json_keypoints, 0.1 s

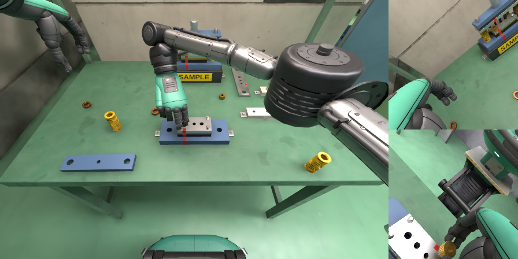R 458 43 98, 0 0 -100, -97 -25 0, 17, tips 16 29 124, 24 62 125, 6 60 125, -10 43 56, -22 42 51. L 518 287 259, -1 0 -100, -100 0 1, 71, tips 15 -4 124, 24 -89 125, 6 -89 125, -10 -40 66, -21 -39 59. Base. Head 0 44. Camera 139 0 460, 62 0 -79, 0 -100 0
{"right": {"points": [458.0, 43.1, 217.6, 476.3, 47.6, 97.6, 440.0, 38.3, 97.6], "thumb": [15.8, 28.6, 123.9], "index": [24.1, 61.7, 125.4], "middle": [5.7, 60.4, 125.3], "ring": [-9.9, 43.3, 55.6], "little": [-21.7, 41.6, 50.9]}, "left": {"points": [519.2, 286.5, 379.4, 472.4, 287.0, 260.0, 562.9, 287.2, 258.9], "thumb": [15.2, -3.7, 124.3], "index": [23.6, -89.3, 125.3], "middle": [5.9, -89.3, 125.4], "ring": [-10.2, -40.5, 66.0], "little": [-21.1, -39.3, 59.2]}, "base": [0.0, 0.0, 0.000], "head": [0.001, 0.771]}

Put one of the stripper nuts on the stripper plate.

{"right": {"points": [457.6, 43.8, 211.9, 468.8, 46.5, 91.9, 446.7, 40.8, 91.8], "thumb": [17.1, 45.0, 119.0], "index": [22.6, 53.4, 122.9], "middle": [6.1, 53.7, 122.1], "ring": [-10.0, 43.5, 55.5], "little": [-21.3, 41.6, 50.8]}, "left": {"points": [518.6, 286.3, 379.8, 471.9, 286.8, 260.4, 562.4, 287.0, 259.3], "thumb": [15.2, -4.0, 124.3], "index": [23.6, -89.4, 125.2], "middle": [5.9, -89.5, 125.4], "little": [-21.5, -39.3, 58.6]}, "base": [-0.2, -0.1, 0.000]}
